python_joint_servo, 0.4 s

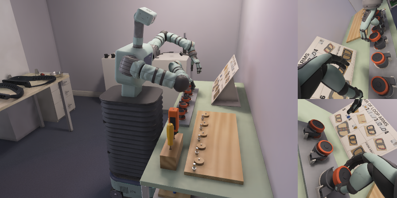R joints 80 19 -75 117 72 -110 118, 364 101 98, 0 -1 -100, 88 47 -1, 43, tips 12 10 105, 20 65 105, 5 66 106. L joints 2 105 3 128 117 -48 4, 392 301 180, 0 0 -100, -71 71 0, 66, tips 13 0 105, 20 -78 106, 5 -79 106. Torso joints 226. Base. Camera 542 -1339 661, -29 87 -40, 96 29 -5
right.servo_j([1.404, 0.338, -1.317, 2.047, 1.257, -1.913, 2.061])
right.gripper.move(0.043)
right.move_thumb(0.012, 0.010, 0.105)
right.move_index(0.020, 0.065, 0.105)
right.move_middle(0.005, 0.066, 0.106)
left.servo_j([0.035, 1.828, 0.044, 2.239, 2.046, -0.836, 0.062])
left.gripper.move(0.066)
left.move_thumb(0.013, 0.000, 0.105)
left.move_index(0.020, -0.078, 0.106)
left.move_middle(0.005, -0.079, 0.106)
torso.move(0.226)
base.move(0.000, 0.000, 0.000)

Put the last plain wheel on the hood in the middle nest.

right.servo_j([1.391, 0.324, -1.324, 2.037, 1.220, -1.882, 2.028])
right.gripper.move(0.028)
right.move_thumb(0.013, 0.031, 0.101)
right.move_index(0.019, 0.055, 0.103)
right.move_middle(0.005, 0.054, 0.103)
left.servo_j([0.033, 1.827, 0.046, 2.238, 2.046, -0.837, 0.061])
left.move_index(0.020, -0.079, 0.105)
